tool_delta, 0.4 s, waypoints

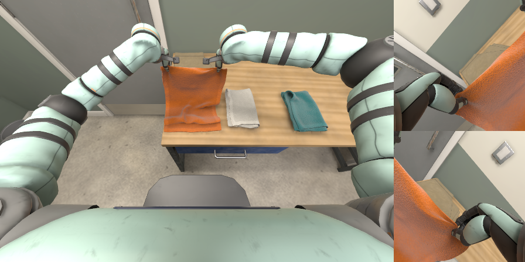R 92 382 492, 0 99 10, 0 -10 99, 0, tips 14 36 102, 18 50 105, 4 48 104. L -128 382 495, 0 100 10, 0 10 -100, 0, tips 14 -36 102, 18 -48 105, 6 -48 104. Base. Head 0 57. Camera 1378, 0 89 45, 100 0 0

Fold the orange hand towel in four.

R499498494500500500499t505531480i498476488m500490495 L500501494500500500500t504468479i499525486m498511495 E499500
